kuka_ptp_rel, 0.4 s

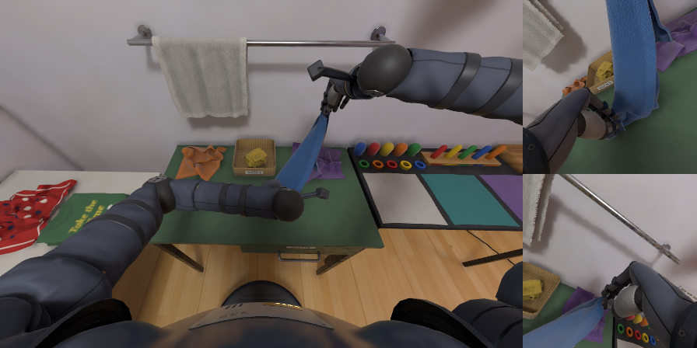R joints 113 51 -102 116 55 -71 82, 587 -187 1177, 27 5 -96, 96 -12 27, 0, tips 14 35 124, 22 50 126, 5 48 126, -13 47 122, -28 49 109. L joints 59 8 -89 112 22 -113 105, 419 -45 927, 4 0 -100, -97 -24 -4, 0, tips 16 -38 125, 23 -53 127, 5 -53 127, -13 -47 122, -28 -49 109. Torso joints 753. Base. Head 0 52. Camera 126 0 1457, 62 0 -79, 0 -100 0

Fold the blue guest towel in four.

R: PTP_REL {A1 2.28, A2 6.24, A3 -1.01, A4 1.66, A5 4.54, A6 1.28, A7 -6.37}
L: PTP_REL {A1 5.17, A2 7.08, A3 2.60, A4 8.83, A5 5.48, A6 4.55, A7 -8.82}
L: GRIP(0.0)
